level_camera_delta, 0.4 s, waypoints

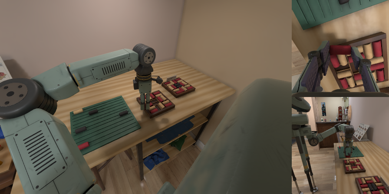R -9 398 421, 0 100 -1, -19 1 98, 43. Base. Camera 475, 0 65 76, 100 0 0

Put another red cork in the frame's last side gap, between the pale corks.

R571508518501467500495 B500500500
